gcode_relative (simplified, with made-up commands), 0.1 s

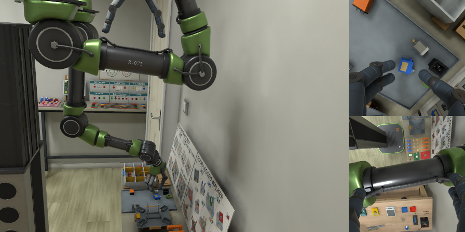R 274 -203 1619, 0 0 -100, 100 0 0, 126, tips 0 -75 146, 12 74 147, -12 74 147. L 431 219 861, 1 1 -100, 86 51 1, 36, tips 0 27 145, 12 -26 147, -12 -26 147. Base. Camera 235 -981 1625, 20 93 -30, 98 -18 8

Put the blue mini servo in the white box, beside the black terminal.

T2 G91 G1 X0.1 Y-0.5 Z-0.1 A-0.3 B0.0 C-0.4 S36.3
